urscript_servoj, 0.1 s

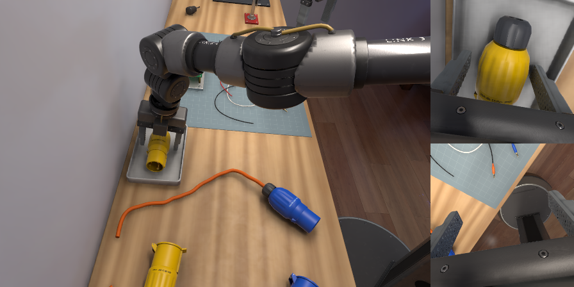R joints 120 -21 -125 72 -52 41 -172, 517 104 275, 0 0 -100, 0 -100 0, 110. L joints 71 41 -85 39 -67 -6 42, 614 534 25, 11 6 -99, -70 -70 -12, 76. Torso joints 809. Camera 147 846 631, 45 -51 -73, -68 -73 9
servoj([2.0988, -0.3696, -2.1899, 1.2495, -0.9072, 0.7091, -3.0060]) # right
rq_move(0) # right
servoj([1.2363, 0.7180, -1.4875, 0.6875, -1.1700, -0.1067, 0.7277]) # left
rq_move(79) # left
set_torso([0.809])

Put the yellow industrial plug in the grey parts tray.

servoj([2.0997, -0.3688, -2.1885, 1.2520, -0.9075, 0.7076, -3.0046]) # right
servoj([1.2558, 0.7529, -1.4685, 0.7631, -1.2082, -0.1337, 0.7625]) # left
